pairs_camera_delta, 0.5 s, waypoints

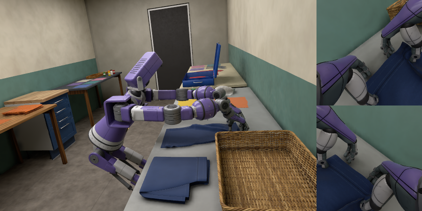R 476 159 1360, 9 92 39, 99 -11 2, 56, tips 15 11 124, 21 82 125, 4 82 125, -13 83 121. L 501 122 1474, 5 98 20, -89 -5 46, 56, tips 15 -12 124, 21 -82 125, 4 -83 125, -13 -82 122. Base. Camera 608, -12 -95 -28

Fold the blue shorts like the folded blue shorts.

R: position x=-2 y=+5 z=+1 rotation rx=-0.1 ry=-0.7 rz=+1.7 grip=-12 thumb thumb_x=+1 thumb_y=+11 thumb_z=-1 index index_x=-1 index_y=-7 index_z=+0 middle middle_x=+0 middle_y=-3 middle_z=-1 ring ring_x=+0 ring_y=-6 ring_z=+0 | L: position x=-1 y=+5 z=+2 rotation rx=-0.1 ry=+0.0 rz=-0.1 grip=-7 thumb thumb_x=+1 thumb_y=-3 thumb_z=+0 index index_x=+0 index_y=+3 index_z=+0 middle middle_x=+0 middle_y=+2 middle_z=+0 ring ring_x=+0 ring_y=+4 ring_z=+0 | base forward=+0 left=+0 turn_left=+0.0
